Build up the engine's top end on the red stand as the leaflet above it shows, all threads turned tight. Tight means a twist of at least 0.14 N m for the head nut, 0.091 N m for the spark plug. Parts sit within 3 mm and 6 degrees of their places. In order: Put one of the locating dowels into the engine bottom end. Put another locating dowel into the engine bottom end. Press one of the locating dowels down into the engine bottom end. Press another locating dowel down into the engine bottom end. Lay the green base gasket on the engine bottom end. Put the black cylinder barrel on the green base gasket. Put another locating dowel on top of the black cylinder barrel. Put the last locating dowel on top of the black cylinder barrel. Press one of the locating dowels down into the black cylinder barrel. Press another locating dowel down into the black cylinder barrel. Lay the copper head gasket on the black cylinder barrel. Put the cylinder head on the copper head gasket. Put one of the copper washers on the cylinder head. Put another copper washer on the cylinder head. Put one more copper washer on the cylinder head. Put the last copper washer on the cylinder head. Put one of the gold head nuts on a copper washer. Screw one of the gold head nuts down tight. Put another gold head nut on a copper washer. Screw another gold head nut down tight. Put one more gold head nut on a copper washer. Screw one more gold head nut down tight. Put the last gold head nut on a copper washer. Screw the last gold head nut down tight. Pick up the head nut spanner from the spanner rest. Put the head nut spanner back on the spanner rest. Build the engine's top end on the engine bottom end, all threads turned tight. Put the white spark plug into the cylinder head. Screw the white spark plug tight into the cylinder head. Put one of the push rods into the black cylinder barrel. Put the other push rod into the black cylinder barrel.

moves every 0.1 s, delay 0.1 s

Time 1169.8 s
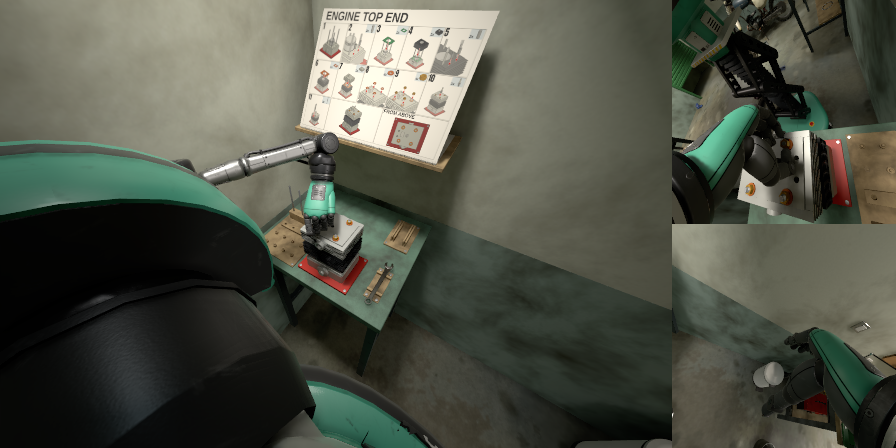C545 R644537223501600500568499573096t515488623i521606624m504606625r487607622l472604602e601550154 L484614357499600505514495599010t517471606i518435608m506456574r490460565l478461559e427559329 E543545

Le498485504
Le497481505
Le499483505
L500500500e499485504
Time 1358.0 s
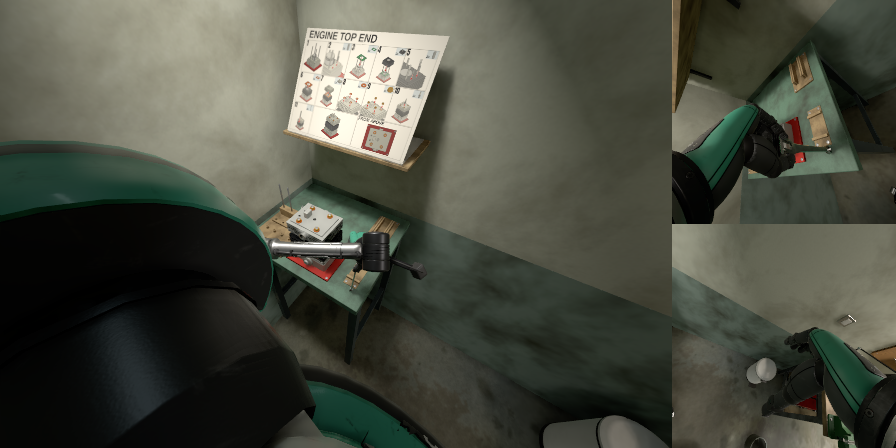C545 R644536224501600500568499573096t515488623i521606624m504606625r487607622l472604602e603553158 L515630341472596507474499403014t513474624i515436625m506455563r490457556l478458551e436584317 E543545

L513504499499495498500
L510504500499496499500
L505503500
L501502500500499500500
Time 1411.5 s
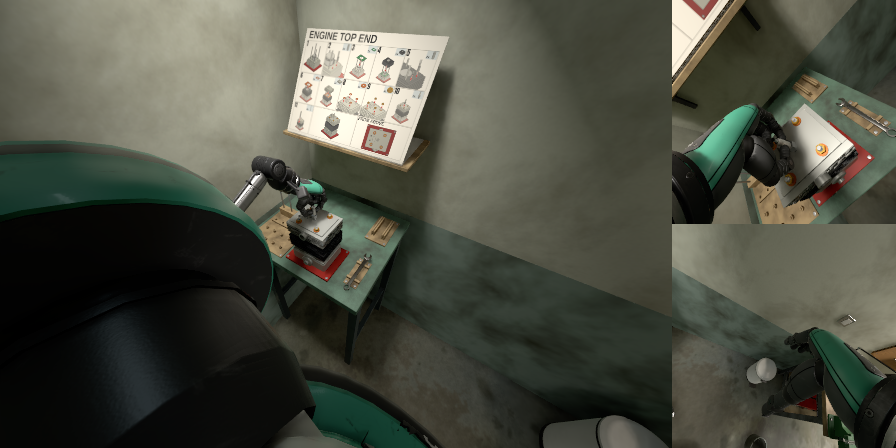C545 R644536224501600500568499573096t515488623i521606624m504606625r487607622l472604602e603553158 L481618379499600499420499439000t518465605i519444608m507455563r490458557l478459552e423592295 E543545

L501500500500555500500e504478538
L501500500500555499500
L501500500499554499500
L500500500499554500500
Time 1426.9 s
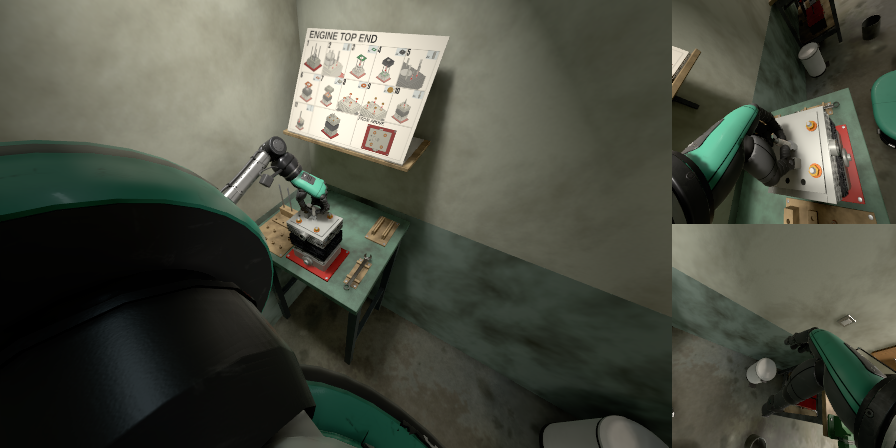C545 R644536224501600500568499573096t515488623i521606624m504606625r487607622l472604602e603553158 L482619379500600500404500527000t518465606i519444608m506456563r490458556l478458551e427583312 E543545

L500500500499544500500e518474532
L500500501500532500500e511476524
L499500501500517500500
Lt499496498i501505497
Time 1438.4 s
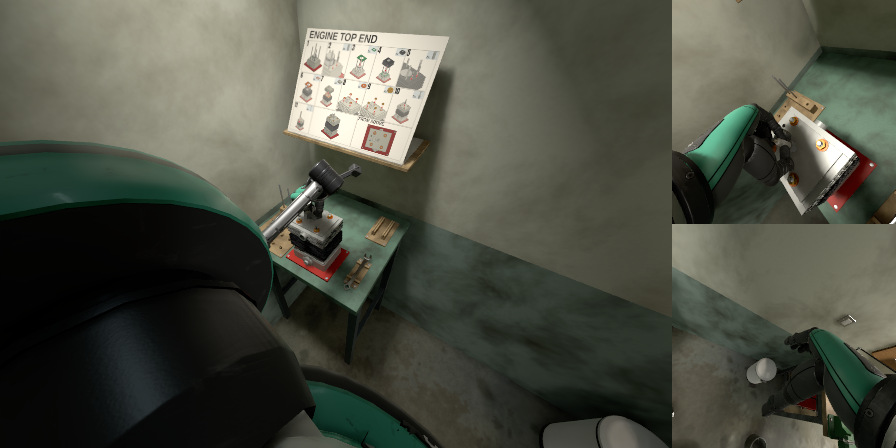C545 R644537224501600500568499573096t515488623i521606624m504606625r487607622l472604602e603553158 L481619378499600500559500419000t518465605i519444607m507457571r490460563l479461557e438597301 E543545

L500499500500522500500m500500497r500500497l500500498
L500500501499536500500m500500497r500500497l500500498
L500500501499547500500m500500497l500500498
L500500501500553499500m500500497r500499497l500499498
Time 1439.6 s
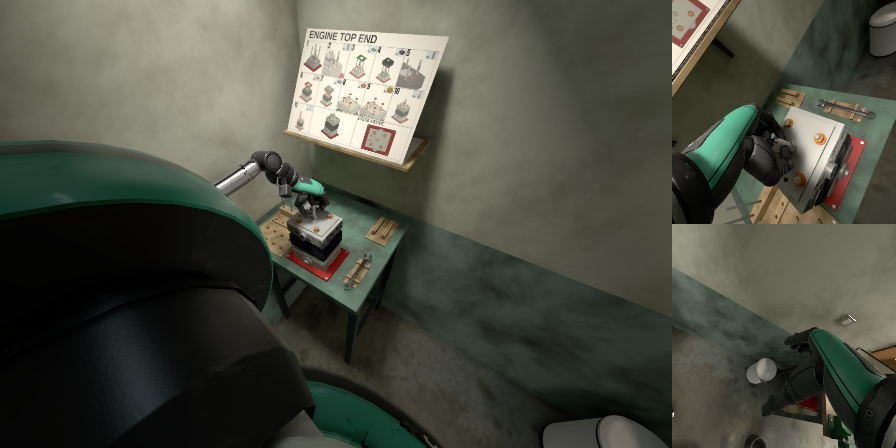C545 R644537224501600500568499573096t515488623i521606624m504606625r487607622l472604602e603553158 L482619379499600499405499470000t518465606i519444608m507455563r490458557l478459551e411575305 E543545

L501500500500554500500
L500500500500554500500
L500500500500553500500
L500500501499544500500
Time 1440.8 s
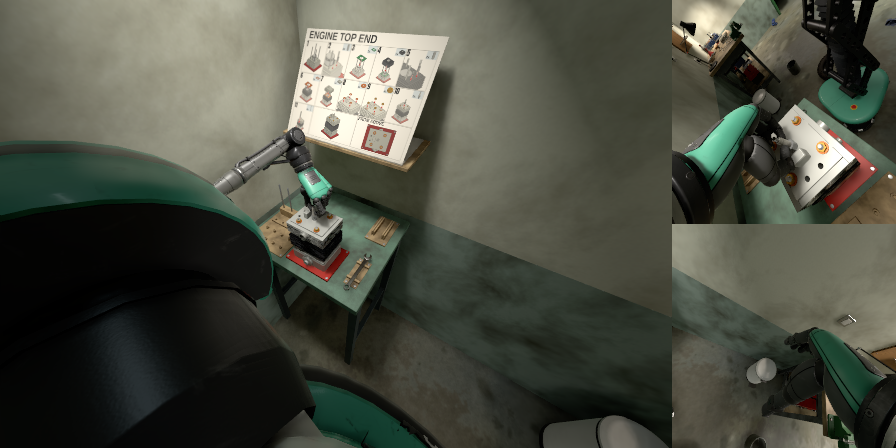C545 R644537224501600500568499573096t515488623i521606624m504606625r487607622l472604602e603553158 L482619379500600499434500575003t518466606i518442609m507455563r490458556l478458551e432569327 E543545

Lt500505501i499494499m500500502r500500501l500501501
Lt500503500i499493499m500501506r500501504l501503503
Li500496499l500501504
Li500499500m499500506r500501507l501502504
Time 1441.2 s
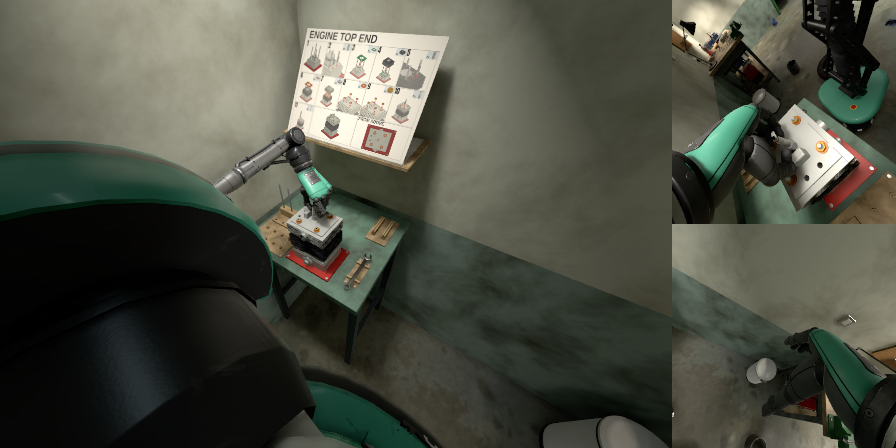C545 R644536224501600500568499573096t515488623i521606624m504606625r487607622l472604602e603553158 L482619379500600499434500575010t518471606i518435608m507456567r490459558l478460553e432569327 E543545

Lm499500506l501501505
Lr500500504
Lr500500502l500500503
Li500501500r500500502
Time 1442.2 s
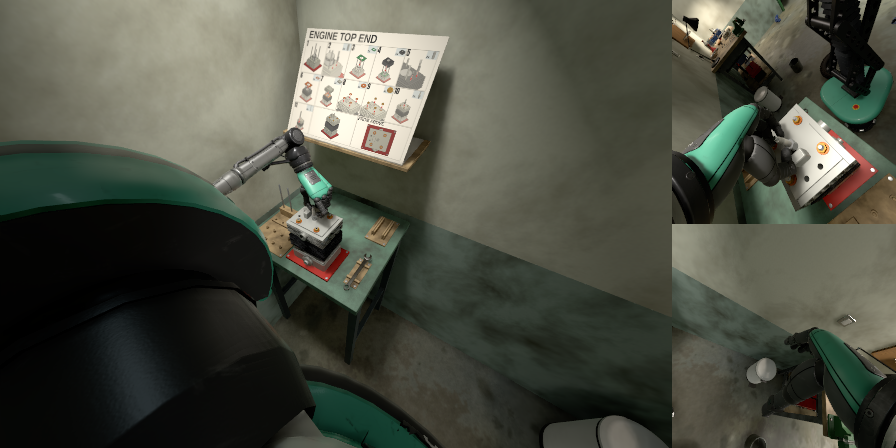C545 R644537224501600500568499573096t515488623i521606624m504606625r487607622l472604602e603553158 L482619379499600499430500571009t518470606i518436608m506457574r490460566l478461559e431569327 E543545

L499500500500468500500
L498500500500464500500
L499499500500464499500
L499499500500470499500
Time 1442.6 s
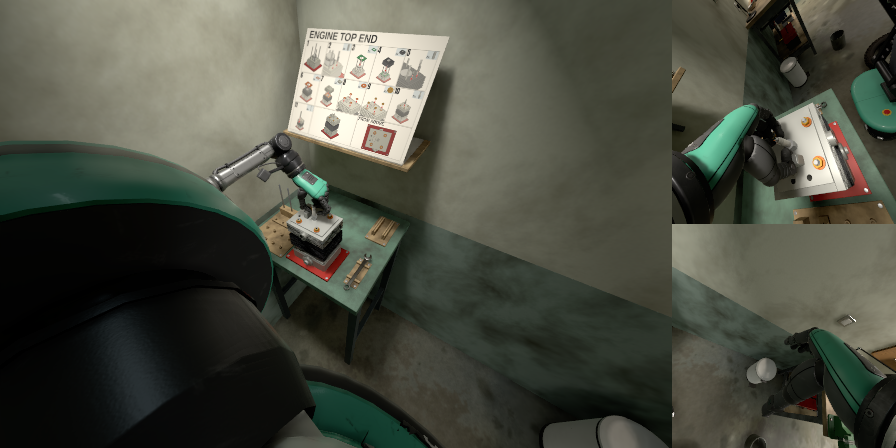C545 R644536224501600500568499573096t515488623i521606624m504606625r487607622l472604602e603553158 L482619379499600499405499533009t518470606i518436608m506457574r490460566l478461559e421569321 E543545

L499499500500479499500
L500500500500489500500
L500501500500496500500
L500500501
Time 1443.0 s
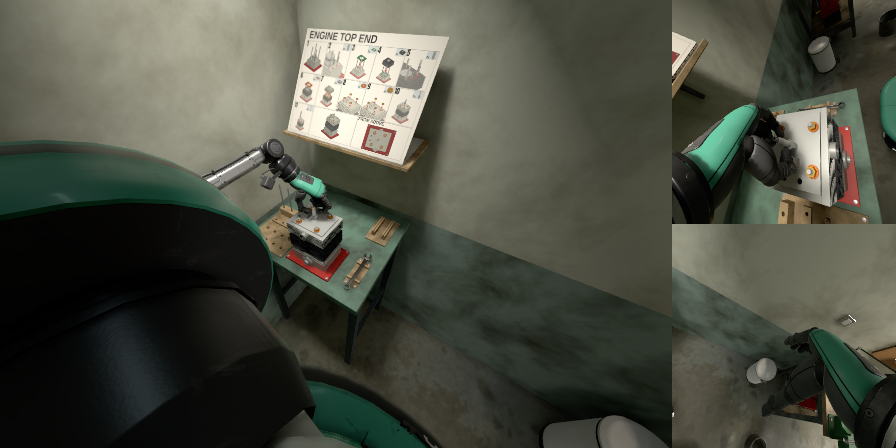C545 R644536224501600500568499573096t515488623i521606624m504606625r487607622l472604602e603553158 L482619379500600499400500507009t518470606i518436608m506457574r490460566l478461559e414569314 E543545

hold
Le502505499
L500500499e507514496
Le514524493
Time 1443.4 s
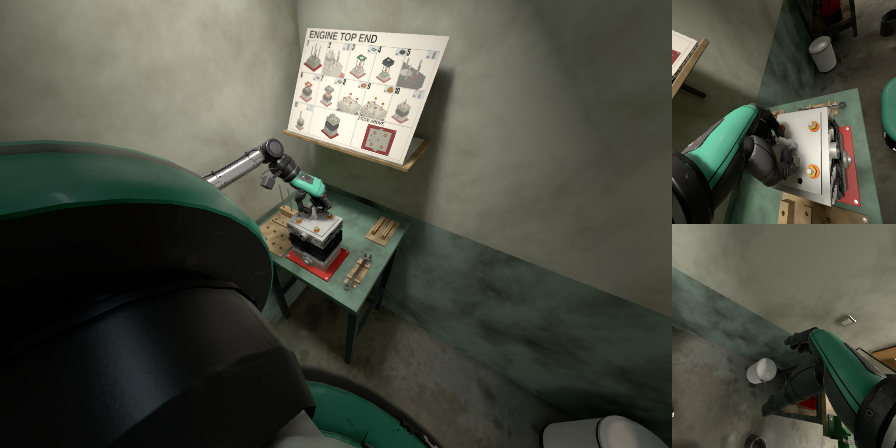C545 R644536224501600500568499573096t515488623i521606624m504606625r487607622l472604602e603553158 L482619379500600499400500507009t518470606i518436608m506457574r490460566l478461559e415570314 E543545

Le519527492
Le521527493
Le523526494
Le519520495
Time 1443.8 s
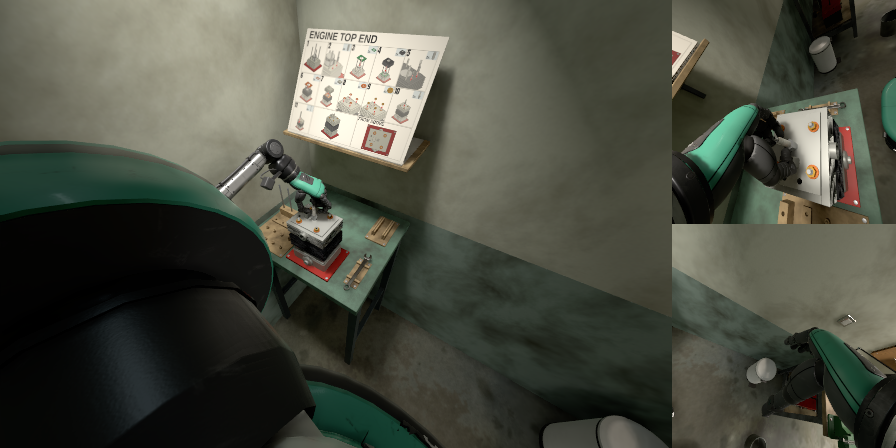C545 R644537224501600500568499573096t515488623i521606624m504606625r487607622l472604602e603553158 L482619379500600499400500507009t518470606i518436608m506457574r490460566l478461559e421580311 E543545

hold
hold
L500500500500498501500
L500500500500489500500
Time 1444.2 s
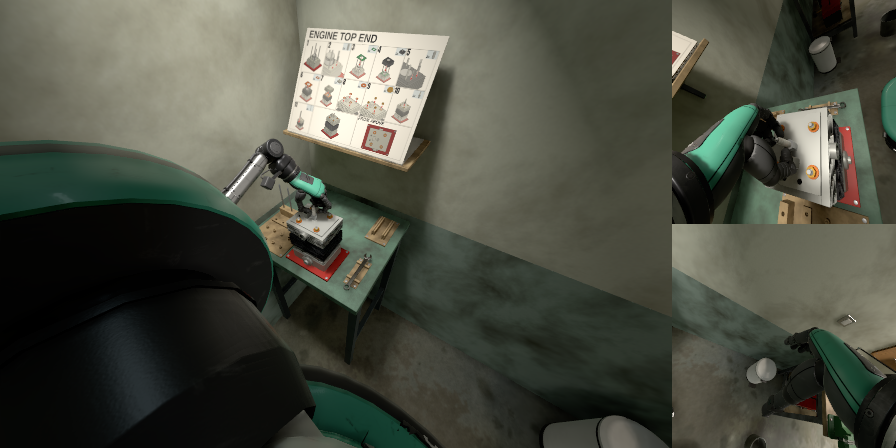C545 R644536224501600500568499573096t515488623i521606624m504606625r487607622l472604602e603553158 L482619379500600499400500507009t518470606i518436608m506457574r490460566l478461559e426585310 E543545

L499500500500478500500
L498500500500464500500
L498500499500454501500e498519466
L499500499500448500500
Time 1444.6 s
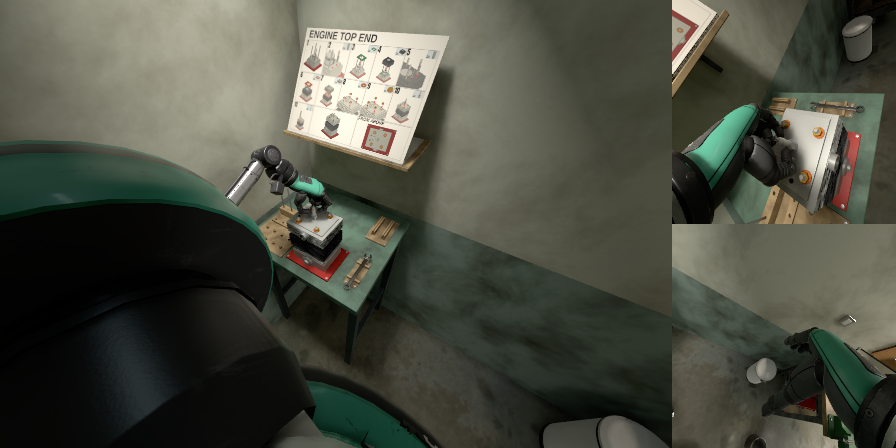C545 R644536224501600500568499573096t515488623i521606624m504606625r487607622l472604602e603553158 L481619379499600499405499470009t518470606i518436608m506457574r490460566l478461559e424588304 E543545

L499499499500446500500
L499499499500446500500e518521474
L500500499501447501500
L501500499500447501500
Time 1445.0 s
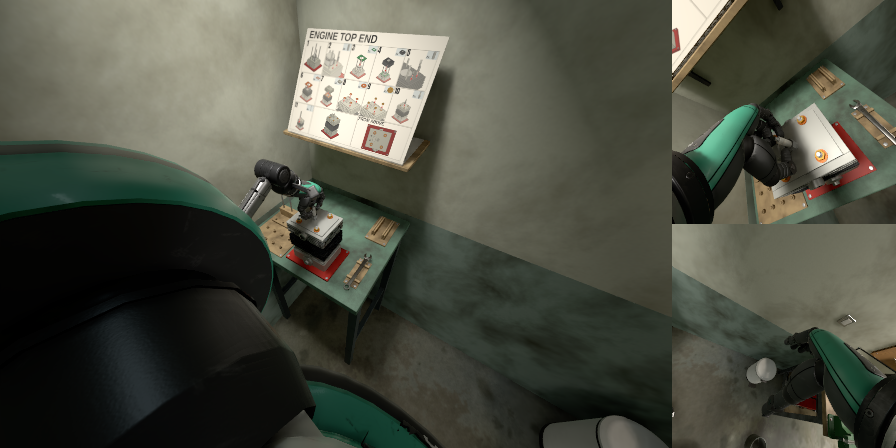C545 R644536224501600500568499573096t515488623i521606624m504606625r487607622l472604602e603553158 L481619379500600499452499413009t518470606i518436608m506457574r490460566l478461559e428596291 E543545

L501500499500446501500
L501500498500446501500
L501500498500448501500
L501499499500457501500
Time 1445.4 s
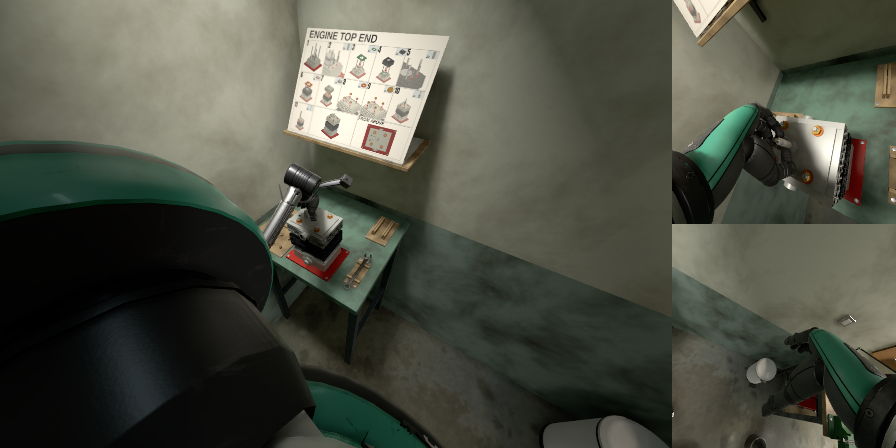C545 R644536224501600500568499573096t515488623i521606624m504606625r487607622l472604602e603553158 L480619378500600500525500403009t518470606i518436608m506457574r490460566l478461559e443603288 E543545

L502499499500469501500t499498501i500503500
L501500499500483501500t500495501i501505500
Li501505500
L500500500499499501500t500497500i500505500
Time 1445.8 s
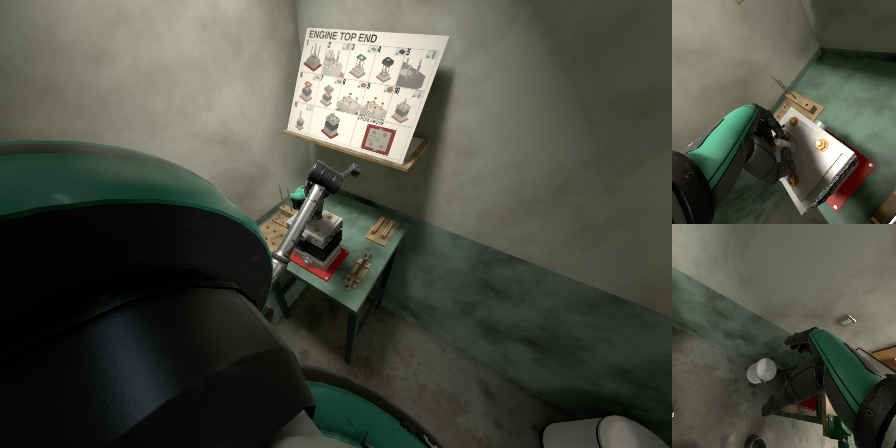C545 R644536224501600500568499573096t515488623i521606624m504606625r487607622l472604602e603553158 L481618378500600500560501420004t518467607i518439608m506457574r490460566l478461559e455604291 E543545

L500500500i500505500
Lt500503500i501505500
Lt500502499i500501499
Lt500499498i500502498m500500499r500500499
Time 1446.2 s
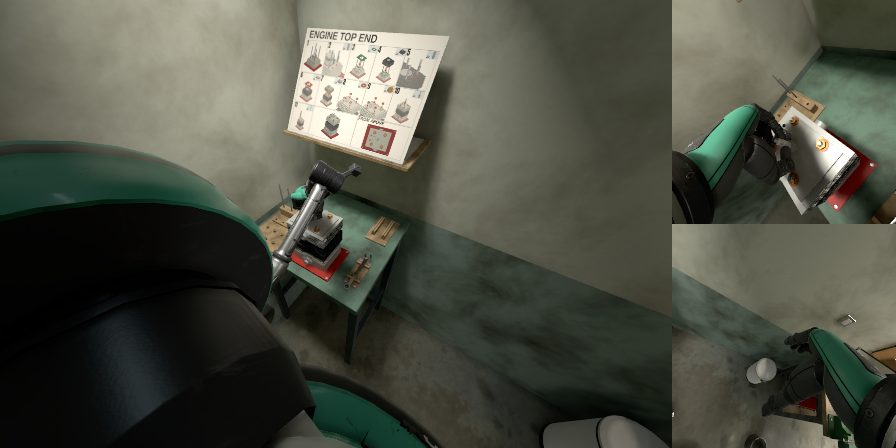C545 R644536224501600500568499573096t515488623i521606624m504606625r487607622l472604602e603553158 L481618378499600500560500420002t518467607i519444609m506457574r490460566l478461559e455604291 E543545

Lt500495498i500504497m500500497r500500497l501499498
Lt500494498i501506497
L500499500500502500500m500500497r500500497l501499497
L500499500500511500500t501495498i501506497m500500497r500500497
L500500500500522500500t501494498i501507497m500500497r500500497l500500498
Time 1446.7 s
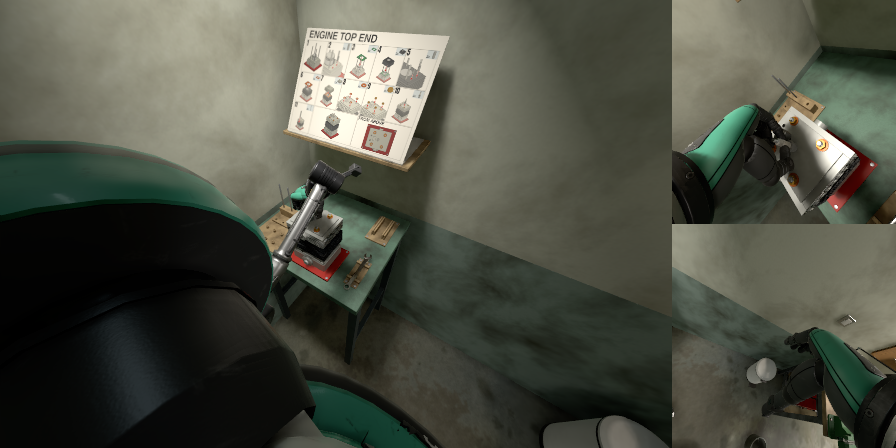C545 R644536224501600500568499573096t515488623i521606624m504606625r487607622l472604602e603553158 L481619378499600499559500419000t517465606i519444608m506457571r490460563l479460557e455604291 E543545

L500500501500536499500m500500497r500500497l500500498
L500500501500547499500m500500497l500500498
L500500501500553500500m500500497r500499497l500499498
L500500501500554500500
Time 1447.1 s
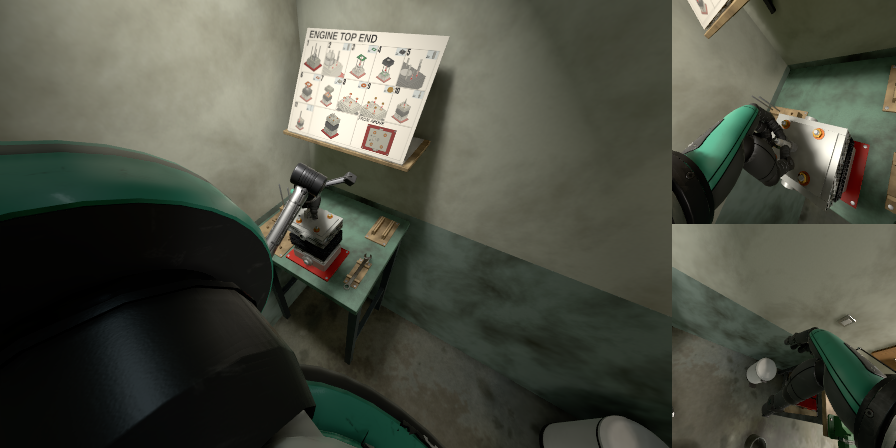C545 R644536224501600500568499573096t515488623i521606624m504606625r487607622l472604602e603553158 L481619378499600499517499401000t518465606i519444608m506456567r490460560l479460554e444603288 E543545

L500501501500554499500m500500497r500499498l500499498
L500501501500554499500
L500500501500554499500
L501500501500554500500m500498499r500499499l500500499
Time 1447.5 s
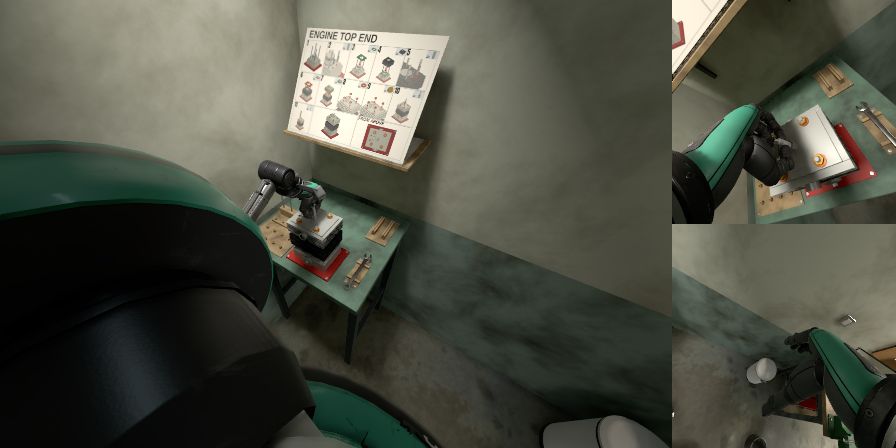C545 R644536224501600500568499573096t515488623i521606624m504606625r487607622l472604602e603553158 L481619379499600500444499417000t518465606i519444608m506456564r490459557l478459552e428597291 E543545

L501501501500554500500
L501501500499554499500e501478538
L501500500499554499500
L501500500499554500500
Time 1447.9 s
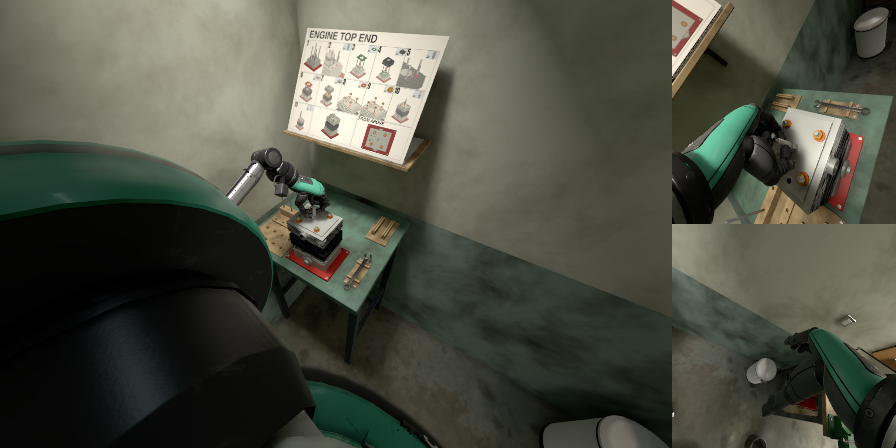C545 R644536224501600500568499573096t515488623i521606624m504606625r487607622l472604602e603553158 L482619379499600500402499479001t518465606i519444608m506455562r490458556l478459551e423587304 E543545

L500500500500554500500
L500500500500553500500
L500500500500544500500e522478531
L499500500499532500500e515480523
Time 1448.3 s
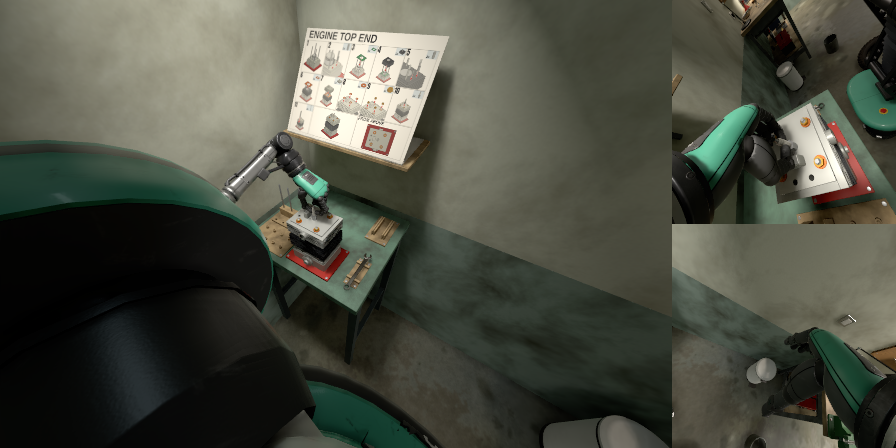C545 R644536224501600500568499573096t515488623i521606624m504606625r487607622l472604602e603553158 L482619379500600500415500553001t519465606i519444608m506455562r490458556l478459551e430578320 E543545

L499500501499517500500
L499500501500506501500t499496498i501505497r500499500
Lt500499499i501502499
Lt500501500i500499500r500501500
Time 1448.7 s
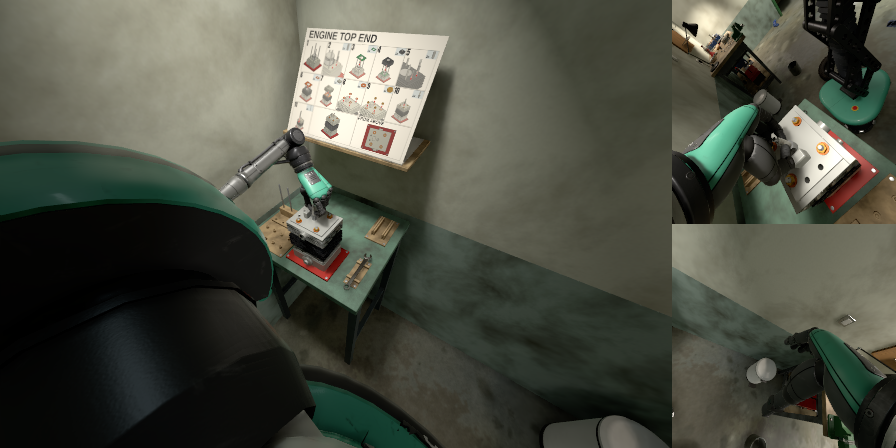C545 R644536224501600500568499573096t515488623i521606624m504606625r487607622l472604602e603553158 L482619379500600499434501575001t519465606i518444609m506455563r490458556l478459551e434572326 E543545

L499500501500500500500t500502500r500501500
Lt500502500i500499499
Lt500503500i500498499
Lt500506501i499493499m500501502r500500501l500501501
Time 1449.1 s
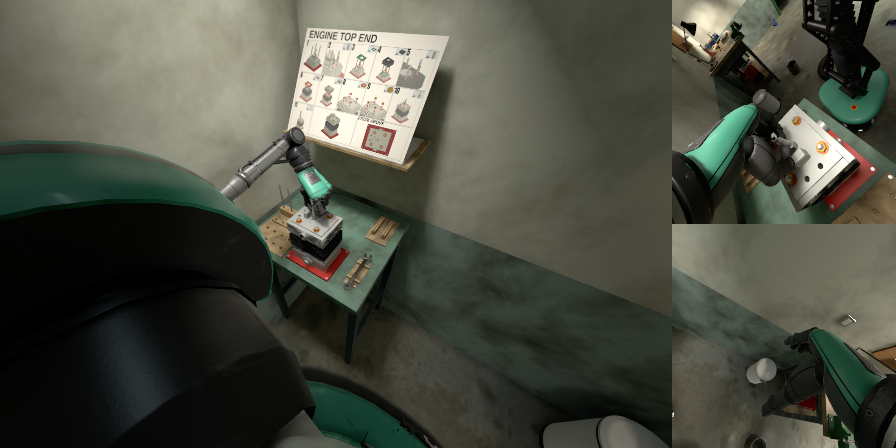C545 R644536224501600500568499573096t515488623i521606624m504606625r487607622l472604602e603553158 L482619379500600499434501575003t519467606i518442609m506455563r490458556l478459551e434572326 E543545

Lt499503500i499493499m500501505r500502503l501502503
Li499496500m500500506r500501506l501502505
Lm500500506r500501504
Li500501500m500500505r500500503
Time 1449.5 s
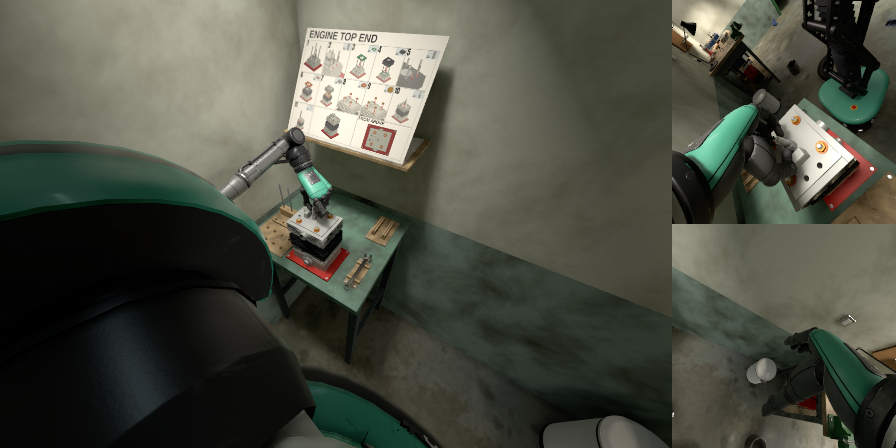C545 R644536224501600500568499573096t515488623i521606624m504606625r487607622l472604602e603553158 L482619379500600499434501575010t518471606i517435608m506455567r491460560l478461554e435572326 E543545

Lm500501505r500500502l500500502
hold
Lr500500502l500500502
Lr500500502
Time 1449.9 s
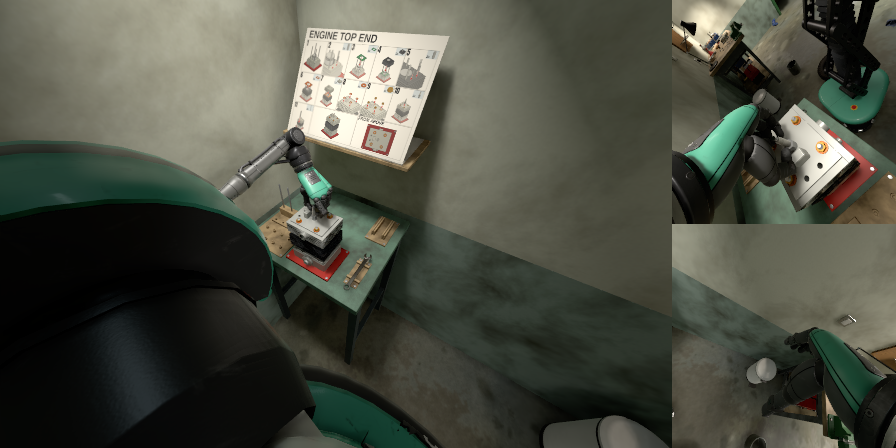C545 R644536224501600500568499573096t515488623i521606624m504606625r487607622l472604602e603553158 L482619379500600499434501575009t518470606i518435608m506456574r491460564l478461558e435572326 E543545

Ll501500502
Lr500500502
L500500500500498500500
L500500500500489500500
L499500501500478500500
L498500500500464500500
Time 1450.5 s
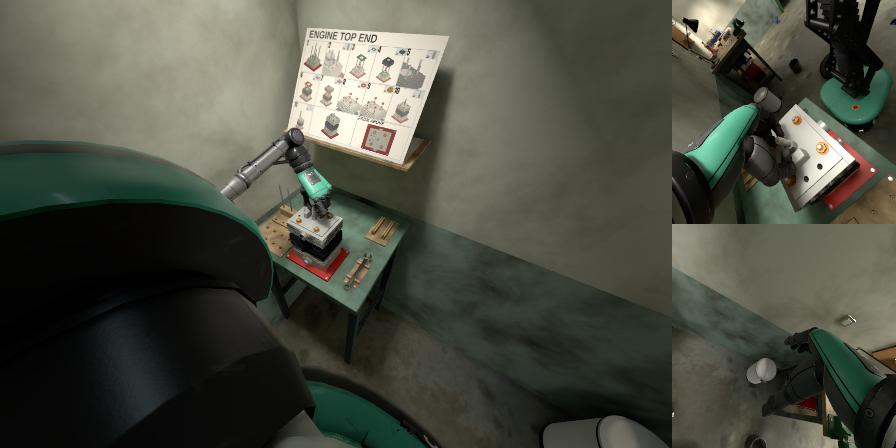C545 R644536224501600500568499573096t515488623i521606624m504606625r487607622l472604602e603553158 L482619379500600499430500571009t518470606i518435608m506456574r491460566l479461560e433573325 E543545

L498500500500453500500
L498500500500447500500
L498500500500446500500
L498499500500446500500
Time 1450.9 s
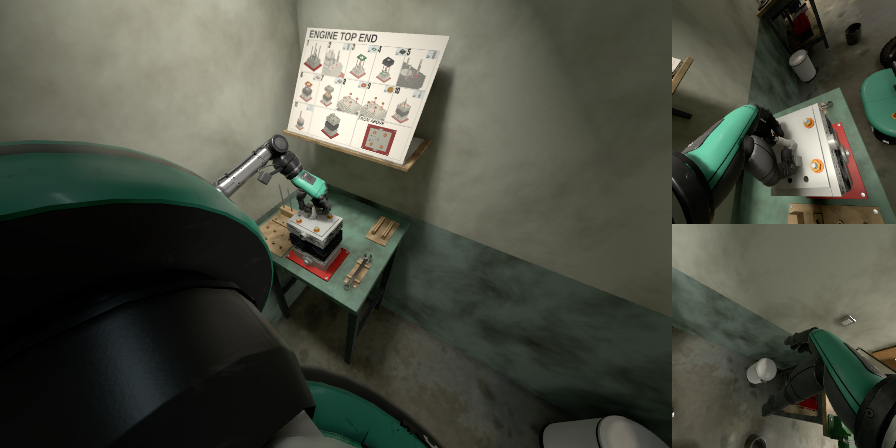C545 R644536224501600500568499573096t515488623i521606624m504606625r487607622l472604602e603553158 L482619379499600499402499519009t518470606i518435608m506456574r491460566l479461560e422577314 E543545

L499500499500446500500
L499500499500446500500e494518466
L499500499500446500500
L500500499500446500500
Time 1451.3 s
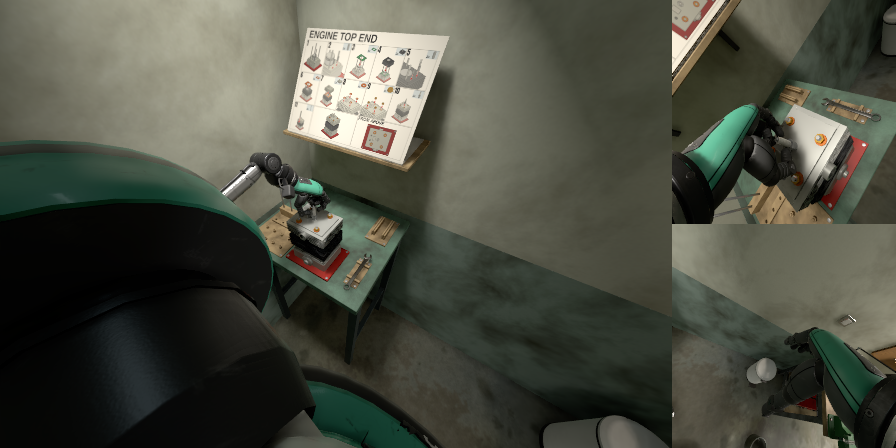C545 R644536224501600500568499573096t515488623i521606624m504606625r487607622l472604602e603553158 L481619379499600499416499446009t518470606i518435608m506456574r491460566l479461560e415583300 E543545

L500500499500446500500e522525484
L500500499500446501500
L501500499500446501500
L502501499500446501500
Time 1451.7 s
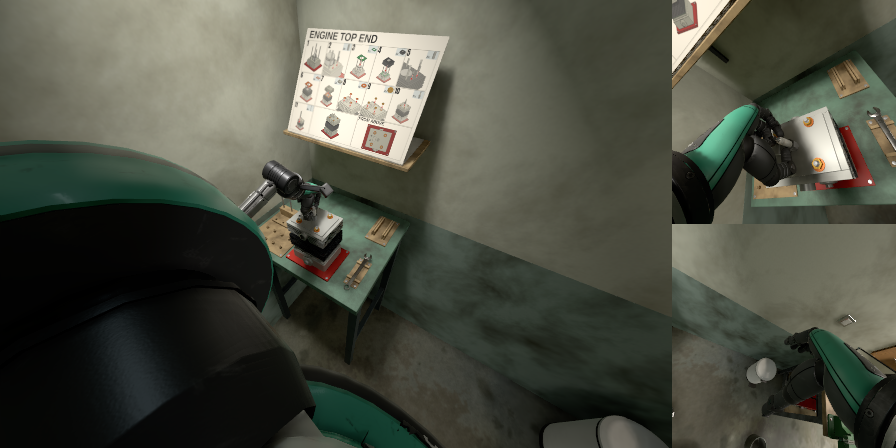C545 R644536224501600500568499573096t515488623i521606624m504606625r487607622l472604602e603553158 L480619379500600499477499403009t518470606i518435608m506456574r491460566l479461560e422593293 E543545

L502501498500447501500
L502500498499456501500
L502500498499468501500t499497500i500503500
L501500499499482501500t500495500i501505500
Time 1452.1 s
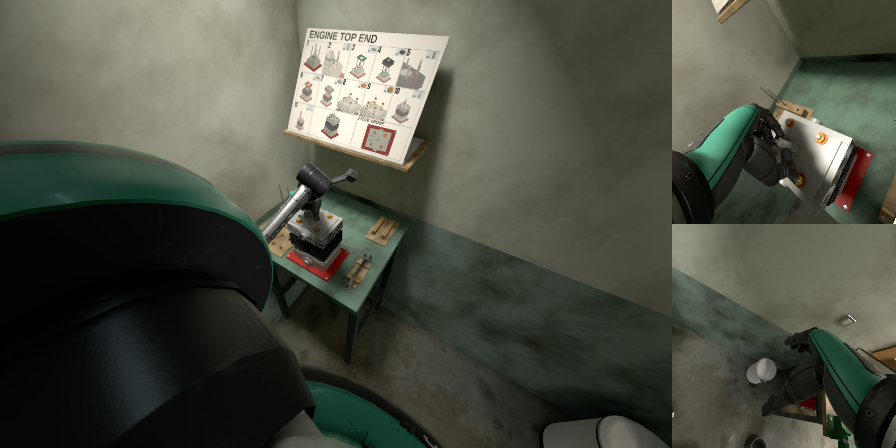C545 R644536224501600500568499573096t515488623i521606624m504606625r487607622l472604602e603553158 L480619378500600500546500411009t518470606i518435608m506456574r491460566l479461560e439599295 E543545

Li501505500
Li500505500
Lt500503500i500505500
Li501505500
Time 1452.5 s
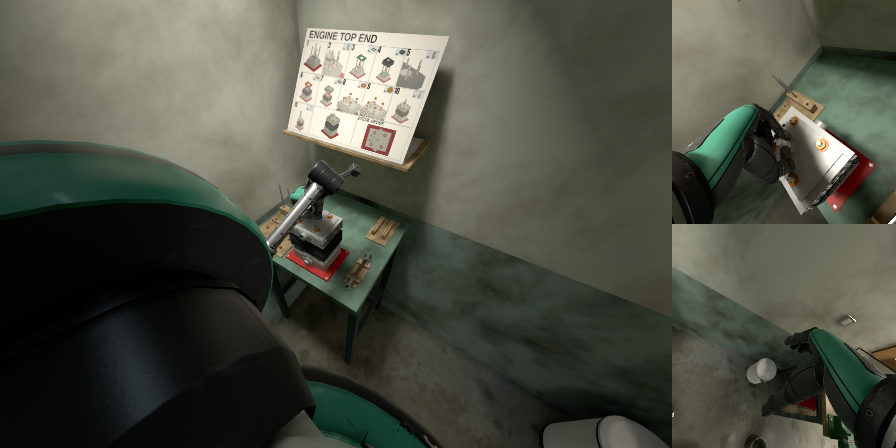C545 R644536224501600500568499573096t515488623i521606624m504606625r487607622l472604602e603553158 L481619378500600500560500420002t518466606i518441608m506456574r491460566l479461560e444600297 E543545

Li501505500
Lt500498499i500502498r499500499
Lt500495498i500503497m500500498r499500497l500500498
L501500499t501493497i501504496m500500497r500500497l500500497
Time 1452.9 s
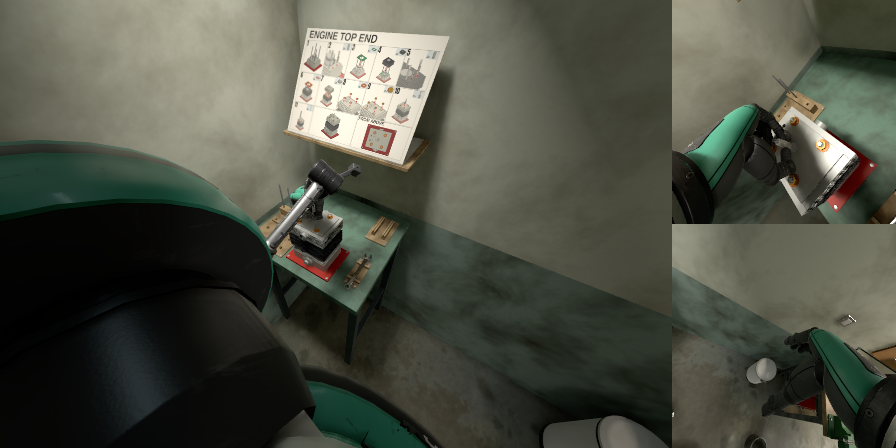C545 R644536224501600500568499573096t515488623i521606624m504606625r487607622l472604602e603553158 L481619378499600500560500420003t518469606i519445608m506456574r490460566l479461560e444600297 E543545

L501500499500502500500t501495498m500500497r500500497
L500500500500511500500t500495498i501506497m500500497r500500497l501499497
L500499501500522500500t500496499m500500497r500500497e477495495
L500500501500536500500i501507497m500500497r500500497l501499498
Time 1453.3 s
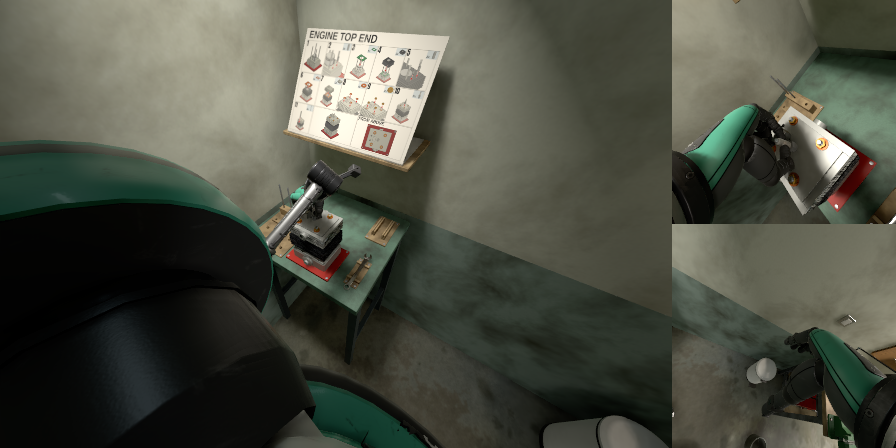C545 R644536224501600500568499573096t515488623i521606624m504606625r487607622l472604602e603553158 L481619378499600499555500416000t518465605i519444607m506456570r490460562l479461556e442600297 E543545

L500500501500547500500m500500497r500500497l500500498
L500500501500553500500
L500500501500554500500m500500497r500499497l500500498
L500500501500554499500
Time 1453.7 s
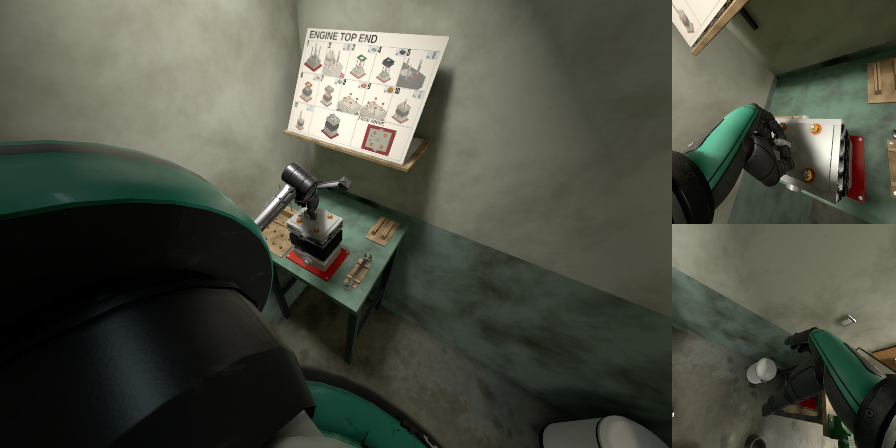C545 R644536224501600500568499573096t515488623i521606624m504606625r487607622l472604602e603553158 L481619379499600499497499400000t518465606i519444608m506456567r490460559l479460553e427595293 E543545

L500501501500554499500
L501501501500554499500m500499498r500499499l500499499
L501500500500554500500
L500500500500554500500e500480530
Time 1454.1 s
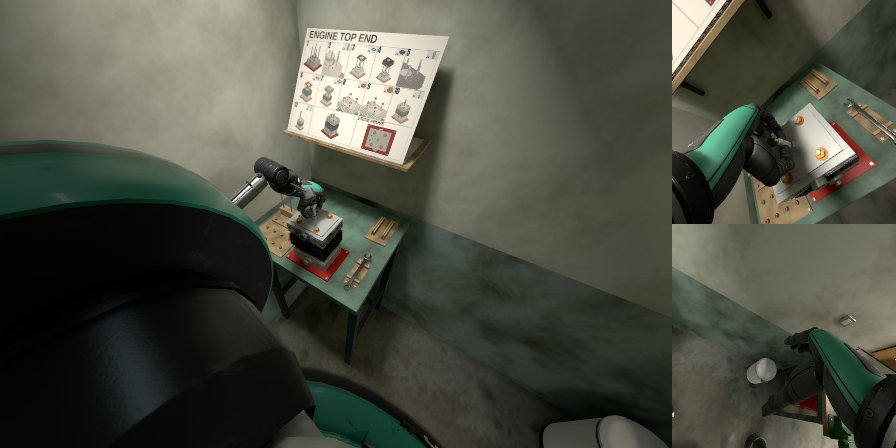C545 R644536224501600500568499573096t515488623i521606624m504606625r487607622l472604602e603553158 L481619379499600500429499430000t518465606i519444608m507456564r490459557l479460552e415585297 E543545

L501501500499554499500r499498499l500499499
L501501500499554499500
L500500500499554500500
L500500500500554500500
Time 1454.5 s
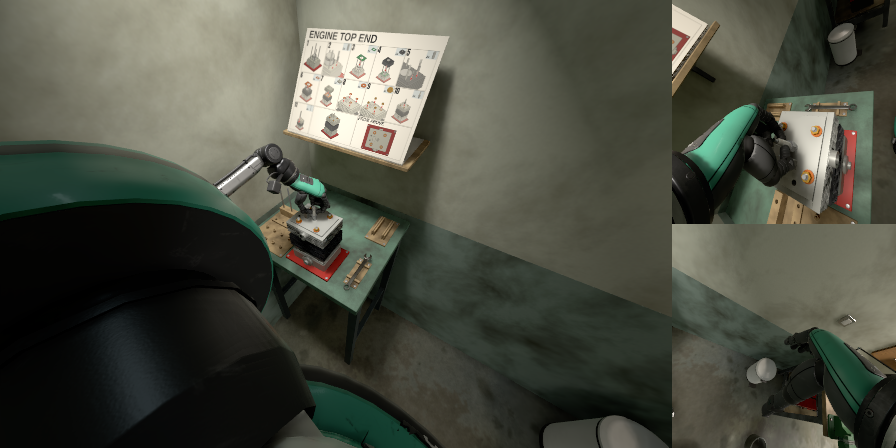C545 R644536224501600500568499573096t515488623i521606624m504606625r487607622l472604602e603553158 L482619379499600499400499499001t518465606i519445608m507455563r490457556l478458551e417576311 E543545

L500500500500552500500
L500500500500544500500
L499500500500532500500
L499500501500518500500
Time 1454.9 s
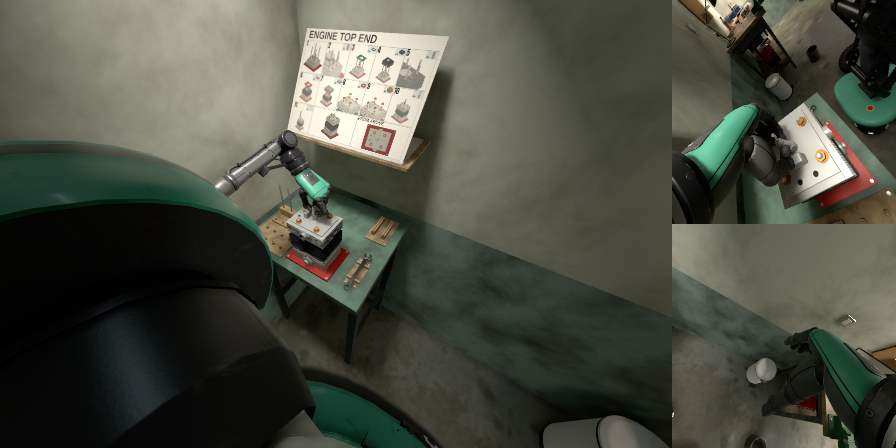C545 R644536224501600500568499573096t515488623i521606624m504606625r487607622l472604602e603553158 L482619379500600500423500564001t518465606i519444608m507455563r490457556l478458551e429571324 E543545

Lt499497498i501505497
Lt500499499i501502499
Lt500501500i500499500
L499500501t500502500
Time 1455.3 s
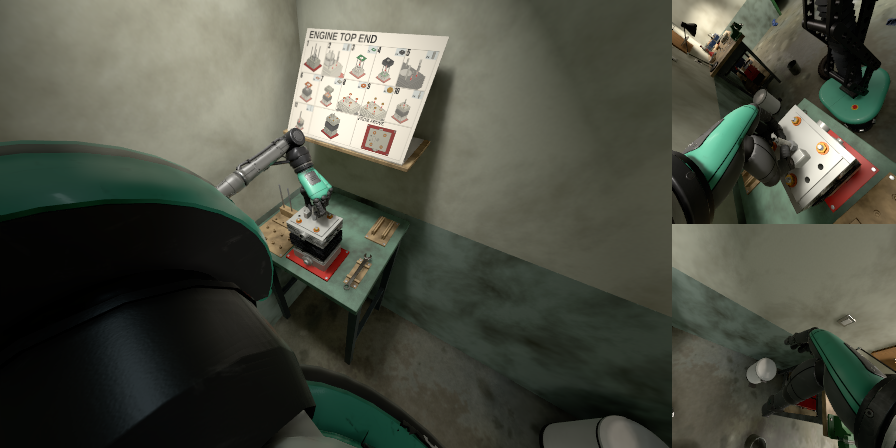C545 R644536224501600500568499573096t515488623i521606624m504606625r487607622l472604602e603553158 L482619379501600499434501575001t518465606i519444608m507455563r490457556l478458551e433570327 E543545

Lt500503500i500499499
Lt500503500i500498499
Lt500505500i499494499m500500502r500501501l500501501
Lt500502501i499493500m500501506r500501502
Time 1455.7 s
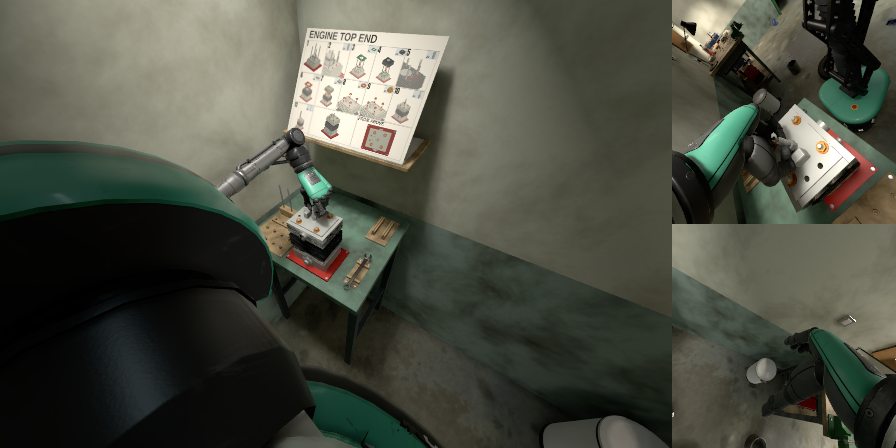C545 R644536224501600500568499573096t515488623i521606624m504606625r487607622l472604602e603553158 L482619379500600499434500575005t518468606i519441608m507455563r490457556l478458551e433570327 E543545

Lt499501501i499496500r500502506l500501504
Lm500500506r500501504l501503505
Lm500500506r500501507l501502506
hold
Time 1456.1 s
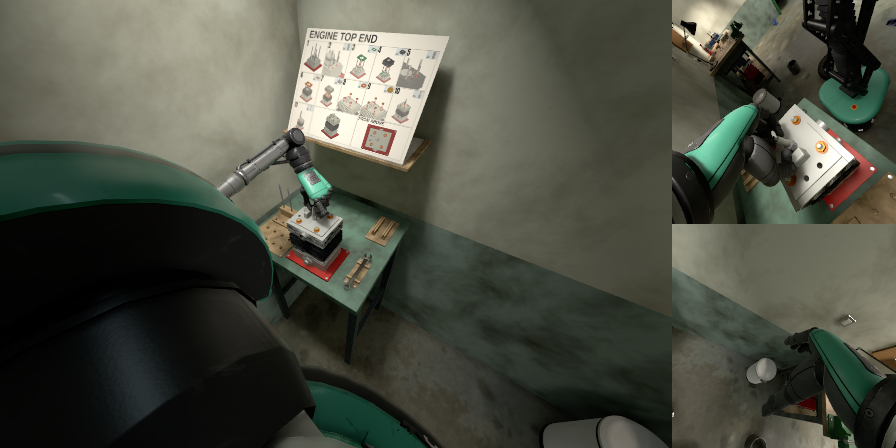C545 R644536224501600500568499573096t515488623i521606624m504606625r487607622l472604602e603553158 L482619379500600499434500575010t518471606i518435608m507456569r490459560l478460554e433570327 E543545

Lr500501503l501499503
Li500501500r500500502l501500502
Lr500500501
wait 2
L500500500500490500500
